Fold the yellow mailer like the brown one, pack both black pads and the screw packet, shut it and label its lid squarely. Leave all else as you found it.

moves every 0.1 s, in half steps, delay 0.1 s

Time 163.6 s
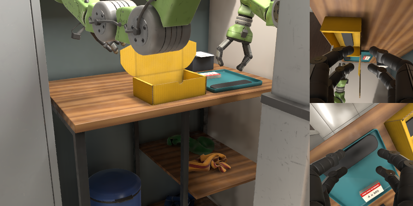C518 R569572574474596493403475505057t519464646i518537646m482536646r482464646e596519502 L465549549556576533448501586026t519521646i518479646m482479646r482521646e475520468

R506500503496522499500e500506506
R511502506492544497500
R513502507489554497500
R513502507487554496500
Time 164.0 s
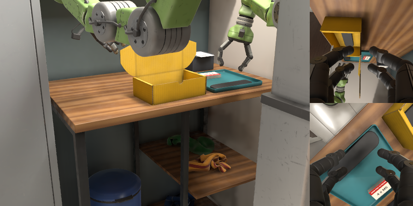C518 R571573575474596495408477532057t519464646i518537646m482536646r482464646e597519502 L465549549556576533448501586026t519521646i518479646m482479646r482521646e475521468

R514504506487554496500
R513504507489554497500
R513504507489552497500
R511502506490552498500
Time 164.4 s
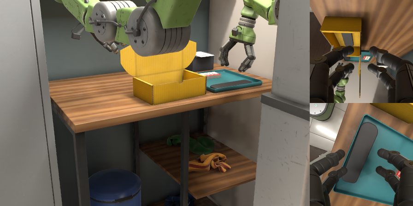C518 R574574577475597495428484568057t519464646i518537646m482536646r482464646e598517503 L465549549556576533448501586026t519521646i518479646m482479646r482521646e475521468

R513502507490554498500
R514504506489554497500
R511504506489552497500
R511502506490550498500
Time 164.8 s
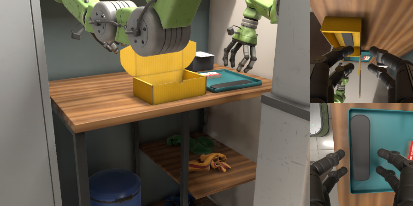C518 R576575579475597497461492592057t519464646i518537646m482536646r482464646e598515504 L465549549556576533448501586026t519521646i518479646m482479646r482521646e475521468

R511504506490552498500
R513504507490554498500
R513502507489554500500
R513502507489554500500
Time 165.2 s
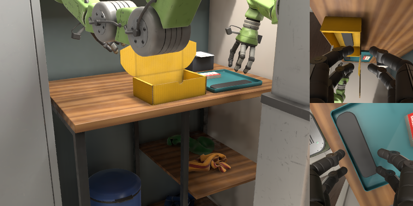C518 R579576581475597499500501600057t519464646i518537646m482536646r482464646e599515504 L465549549556576533448501586026t519521646i518479646m482479646r482521646e475521468

R513504507490552498500
R511504506490552498500
R511504506489554500500
R513502507489554500500
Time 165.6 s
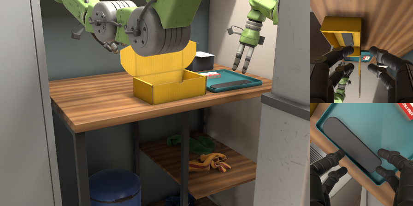C518 R581577583476597501540509591057t519464646i518537646m482536646r482464646e600516505 L465549549556576533448501586026t519521646i518479646m482479646r482521646e475521468

R514502506489554500500
R514504506490554501500
R511504506490552501500
R511502506490550501500
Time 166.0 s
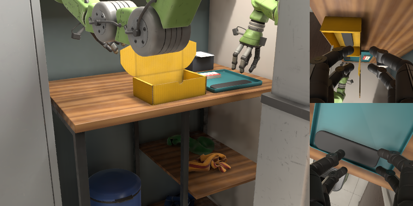C518 R584578585476597503572516567057t519464646i518537646m482536646r482464646e601516506 L465549549556576533448501586026t519521646i518479646m482479646r482521646e475521468

R511502506490552501500
R511504506490552501500
R511502506490548501500
R510502504492542500500
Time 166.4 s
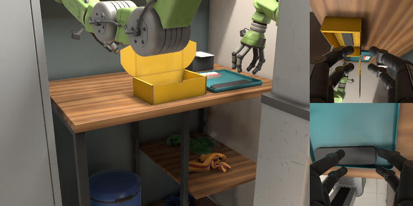C518 R587579587476597504592521533057t519464646i518537646m482536646r482464646e602516507 L465549549556576533448501586026t519521646i518479646m482479646r482521646e475521468

R506500503497524500500
R501500499500508500500
R500498497
hold
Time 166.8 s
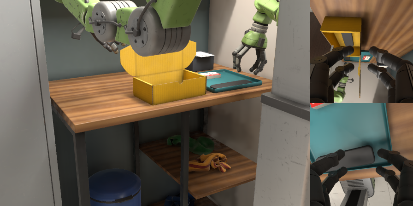C518 R587579588476597505595522522057t519464646i518537646m482536646r482464646e602517507 L465549549556576533448501586026t519521646i518479646m482479646r482521646e475521468

R500502497
R501524499
R504544499499498501500
R504544499
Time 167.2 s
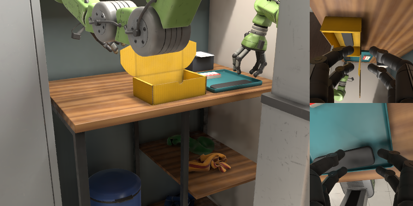C518 R588586587476597504595523523057t519464646i518537646m482536646r482464646e602519507 L465549549556576533448501586026t519521646i518479646m482479646r482521646e475521468

R501532499
R492518497
R482504501
R477498508
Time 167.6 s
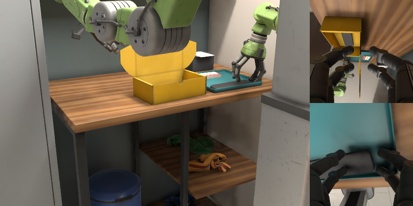C518 R586589588476597504595523523057t519464646i518537646m482536646r482464646e602521508 L465549549555576533448501586026t519521646i518479646m482479646r482521646e475521468

R474498517m500501501
R476498521
R477498522
R479500521
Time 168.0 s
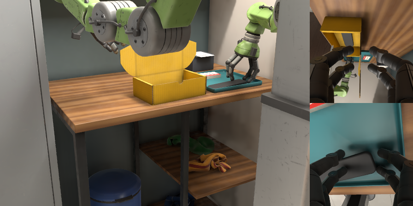C518 R581589593476597504595522523057t519464646i518537646m482537647r482464646e600519513 L465549549555576533448501586026t519521646i518479646m482479646r482521646e475521468

R481500518
R489500508
Rm500499500
Rm500498500
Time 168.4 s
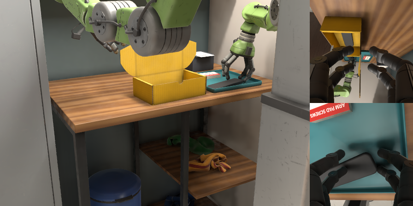C518 R578589595476597504595522523057t519464646i518537646m482538647r482464646e598519516 L465549549556576533448501586026t519521646i518479646m482479646r482521646e475521468

hold
R500496497t500499500i500501500r500498500
R500476497e500508497 Le497496503
R500454494501496501500e500512494 Le499494501
R497454491504482499500m500499500
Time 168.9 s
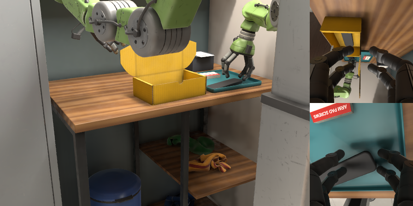C518 R578585595476597504594523524058t519463646i518537646m482537647r482463646e599520515 L465549549556576533448501586026t519521646i518479646m482479646r482521646e475520468

R496468490509466497500m500501500
R493486490510454496500
R494496491511448494500
R496498493511448494500
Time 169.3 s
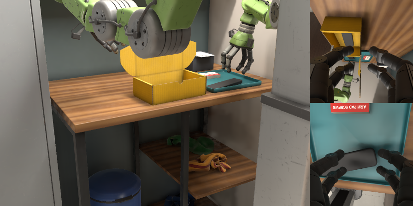C518 R577581593478597504582517554058t519463646i518537646m482537647r482462646e598521514 L465549549556576533448501586026t519521646i518479646m482479646r482521646e475520468

R496500493513448496500
R494500491511448497500
R496498490510448496500
R496498493510448496500
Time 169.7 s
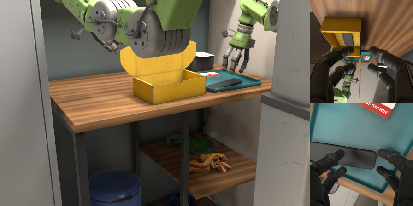C518 R576581592479598504555508583058t519463646i518537646m482537647r482462646e597523513 L465549549555576533448501586026t519521646i518479646m482479646r482521646e475520468

R496498493510448496500
R496498493510446496500
R496500493510446496500
R496500493510446496500
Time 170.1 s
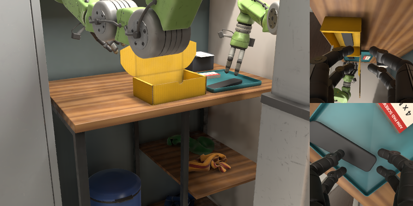C518 R575581591481598503512499599058t519463646i518537646m482537647r482462646e596525512 L465549549556576533448501586026t519521646i518479646m482479646r482521646e475520468

R496498490510446496500
R496498490510448496500
R496498493510450496500
R496498493509448494500
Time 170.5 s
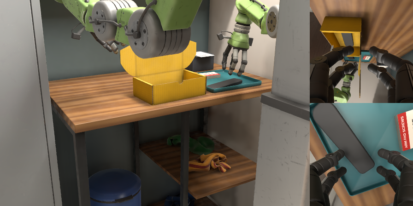C518 R574581590483598504478493597058t519463646i518537646m482537647r482462646e595527511 L465549549556576533448501586026t519521646i518479646m482479646r482521646e475520468

R496498493507446496500
R496500493509446497500
R496498493509446497500
R496500490507448496500
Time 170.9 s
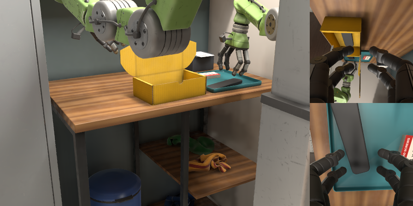C518 R573581589485599503440488579058t519463646i518537646m482537647r482462646e594529511 L465549549556576533448501586026t519521646i518479646m482479646r482521646e475520468

R494498491507448496500
R496498493507448496500
R496498493507446496500
R496500493507446496500
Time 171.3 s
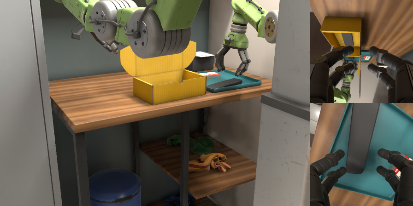C518 R572581587487599502411487544058t519463646i518537646m482537647r482462646e593531510 L465549549556576533448501586026t519521646i518479646m482479646r482521646e475520468

R496500493506450497500
R497498494504470499500
R500498497501490499500
hold
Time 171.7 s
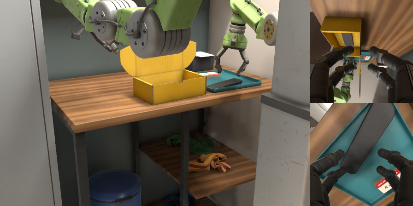C518 R571581587488599502404488526058t519463646i518537646m482537647r482462646e593532510 L465549549556576533448501586026t519521646i518479646m482479646r482521646e475520468

hold
R499498493503478500500
R497498491506454497500
R496498493506448497500
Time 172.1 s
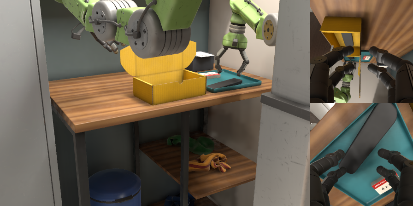C518 R571581586488599502401488509058t519463646i518537646m482537647r482462646e593533510 L465549549556576533448501586026t519521646i518479646m482479646r482521646e475520468

R496498493504448496500
R496498493504446496500
R496500493506446497500
R496498493506446497500
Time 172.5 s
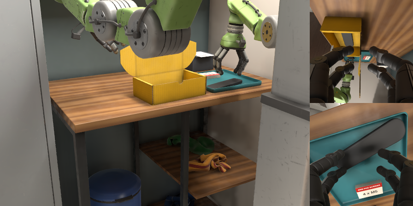C518 R570581585490600502405491469058t519463646i518537646m482537647r482462646e592534510 L465549549556576533448501586026t519521646i518479646m482479646r482521646e475520468

R496498490504446496500
R496498493504446496500
R496500493503448497500
R496498493503448497500
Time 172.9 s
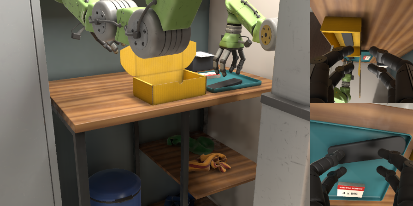C518 R569581584492600501425495434058t519463646i518537646m482537647r482462646e591536509 L465549549556576533448501586026t519521646i518479646m482479646r482521646e475520468

R496498493503446497500
R497498491504446499500
R496500490503446497500
R494500491503446497500
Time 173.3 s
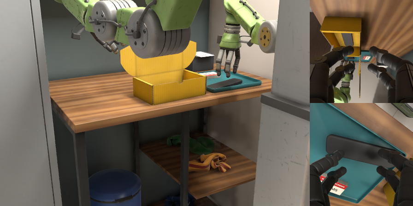C518 R568581582494600501458498409058t519463646i518537646m482537647r482462646e590538509 L465549549556576533448501586026t519521646i518479646m482479646r482521646e475520468

R496498493503446497500
R496498493503446497500
R496498493503448497500
R497498491503448497500
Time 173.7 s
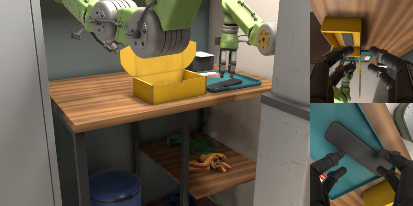C518 R567581581496600501498501400058t519463646i518537646m482537647r482462646e589539509 L465549549556576533448501586026t519521646i518479646m482479646r482521646e475520468

R497500491500446497500
R496498493500446497500
R496498493503446497500
R496498493503446497500
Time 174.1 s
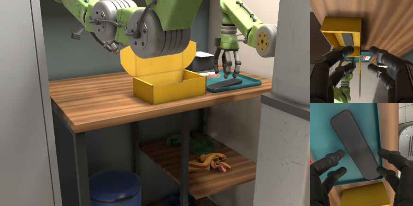C518 R566581580498600501538501408058t519463646i518537646m482537647r482462646e588541508 L465549549556576533448501586026t519521646i518479646m482479646r482521646e475520468

R494500491500446497500
R496498493500450497500
R497498494499458499500
R500498494499474499500
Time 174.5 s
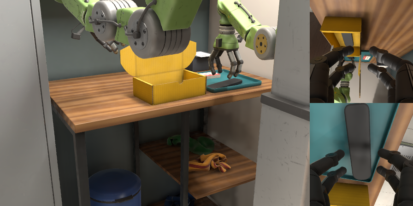C518 R565581579500600500569500428058t519463646i518537646m482537647r482462646e587542509 L465549549556576533448501586026t519521646i518479646m482479646r482521646e475520468

hold
hold
hold
R517512517500504500500
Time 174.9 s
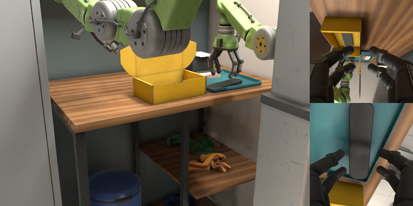C518 R565581579500600500572500431058t519463646i518537646m482537647r482462646e587542508 L465549549556576533448501586026t519521646i518479646m482479646r482521646e475520468

R532524536500508500500
R529530533501508501500
R518532519
R510530507
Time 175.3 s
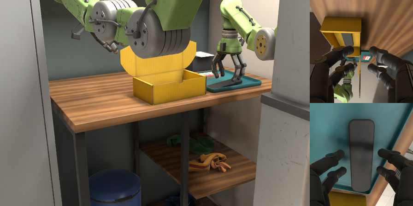C518 R570588585500600499569500428058t519463646i518537646m482537647r482462646e589544512 L465549549555576533448501586026t519521646i518479646m482479646r482521646e475520468

R503524500
R499514496
R500504497500502500500
hold
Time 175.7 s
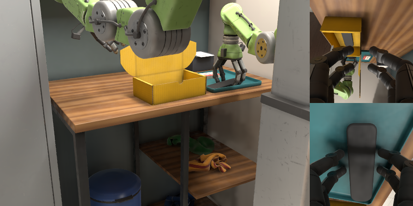C518 R571591585500600500569500427058t519463646i518537646m482537647r482462646e589546512 L465549549556576533448501586026t519521646i518479646m482479646r482521646e475520468

hold
Rt500502500i500497500m500497500r500502500
R500498497t500508500i500492500m500492500r500508500
Rt500512500i500488500m500488500r500512500
Rt500501500i500498500m500498500r500502500
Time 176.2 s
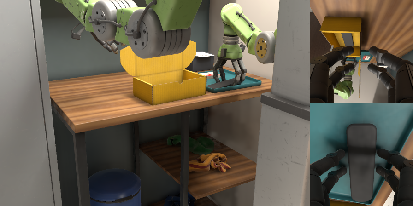C518 R571591585500600500569500427049t519468646i518533646m482533647r482467646e589546512 L465549549556576533448501586026t519521646i518479646m482479646r482521646e475520468

Rt500502499i500494498m500494498r500506499
Rt500507498i500487497m500487496r500512497
R500494497t500511497i500484496m500484496r500516496
R500468497i500486497
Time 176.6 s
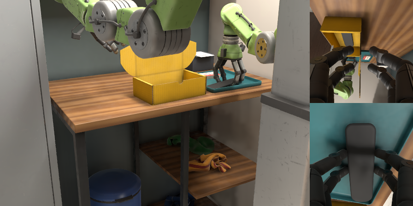C518 R571591585500600500569500427045t519469646i518530646m482530646r482468646e589545512 L465549549556576533448501586026t519521646i518479646m482479646r482521646e475520468

R499438496
R487422487496500501500
R472420474490500504500i500486497
R451436459484500507500
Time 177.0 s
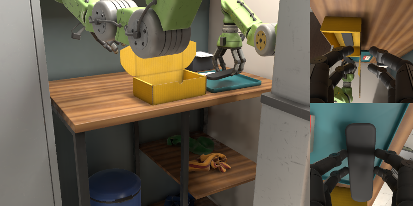C518 R567576583498600497569499427045t519469646i518530646m482530646r482468646e588537513 L465549549556576533448501586026t519521646i518479646m482479646r482521646e475520468

R431456444480502508500
R416474437484506507500
R407484437491510503500
R403492441500512497500
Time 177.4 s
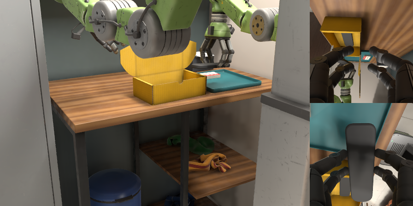C518 R550570570494599487566495425045t519469646i518530646m482530646r482468646e582528509 L465549549556576533448501586026t519521646i518479646m482479646r482521646e475520468

R399496442509514494500
R397500444513516493500
R402502448513516493500
R416516460510514496500
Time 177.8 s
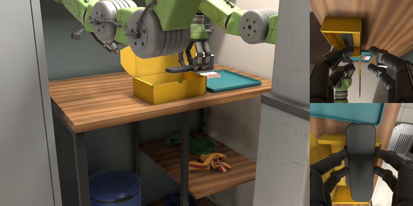C518 R527570559499600496556498417045t519469646i518530646m482530646r482468646e572529502 L465549549556576533448501586026t519521646i518479646m482479646r482521646e475520468

R434536475507510499500
R458558494504506499500
R479570507
R493560507
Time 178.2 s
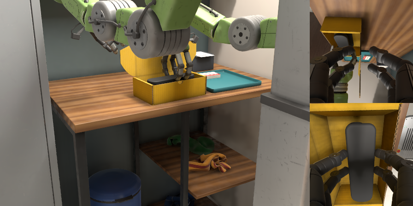C518 R516584558501600499552499415045t519469646i518530646m482530646r482468646e566535501 L465549549556576533448501586026t519521646i518479646m482479646r482521646e475520468

R500540506
R504520501
hold
R504498499501500501500
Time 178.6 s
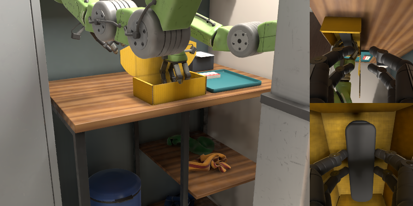C518 R516588558500600500552499415045t519469646i518530646m482530646r482468646e566538501 L465549549556576533448501586026t519521646i518479646m482479646r482521646e475520468

hold
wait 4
R503498500
hold
hold
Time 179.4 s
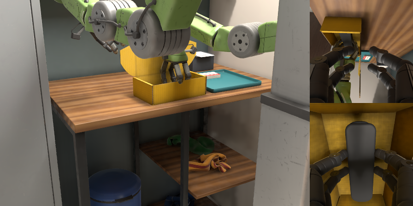C518 R516588558500600500552500415045t519469646i518530646m482530646r482468646e567538501 L465549549556576533448501586026t519521646i518479646m482479646r482521646e475520468

hold
Rt500505499i500493499m500493499r500508499
Rt500500499i500499500m500499500r500501500
Rt500499500i500501500m500501500r500499500
Rt500499500i500501500m500501500r500498500
Rt500498501i500502500m500502500r500498500
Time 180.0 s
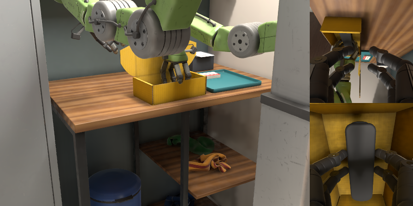C518 R516588558500600500552500415048t519468646i518532646m482532646r482467646e567538501 L465549549556576533448501586026t519521646i518479646m482479646r482521646e475520468

Rt500497500i500503500m500503500r500498500
Rt500497500i500503500r500498500
Ri500503500m500503500r500498500
Rt500499500
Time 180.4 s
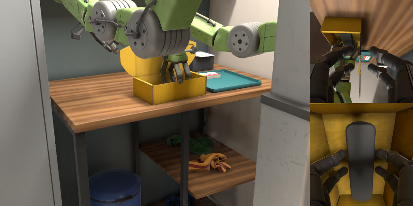C518 R516587558500600500552500415055t519464646i518535646m482535646r482464646e567538501 L465549549556576533448501586026t519521646i518479646m482479646r482521646e475520468

Ri500502500m500502500
R504480496t500498500i500502500m500502500r500498500
R509446489
R516428487499506501500t500494500i500506500m500505500r500495500
R526432492500516503500t500490500i500512500m500511500r500490500
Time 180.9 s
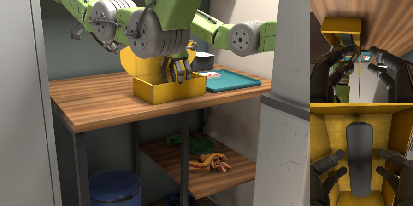C518 R517580557500600500552500414058t519462646i518537646m482537646r482463646e568534500 L465549549556576533448501586026t519521646i518479646m482479646r482521646e475520468

R537452500499530504500t500486500i500516500m500515500r500485500
R547478510496542504500t500485500i500516500m500516500r500484500
R554494517496550504500
R556498518494554506500r500494500
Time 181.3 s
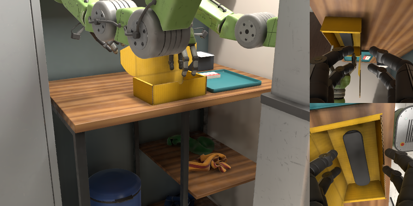C518 R525572558496600499528500404093t519445646i518554647m482554647r482446647e574531499 L465549548556576533448501586026t519521646i518479646m482479646r482521646e475520468

R558498516494554506500
R555498516494552506500
R555498516494552506500
R555498516494550506500
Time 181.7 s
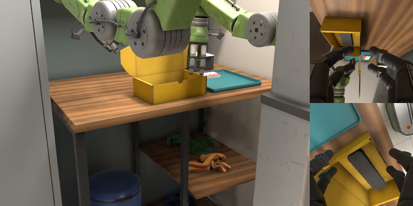C518 R537572562491600498488497401098t519443646i518557646m482557646r482443647e581530498 L465549549556576533448501586026t519521646i518479646m482479646r482521646e475520468

R552498516493550504500
R552498516493550504500
R552496516491552506500
R554496515490552504500
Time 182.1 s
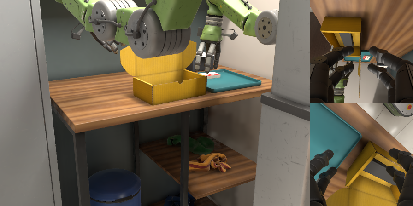C518 R548572566486599497451490413099t519443646i518557646m482557646r482443647e587528498 L465549549556576533448501586026t519521646i518479646m482479646r482521646e475520468

R555498516490550504500
R554498515490550504500
R548498520491548503500
R542500529493544501500
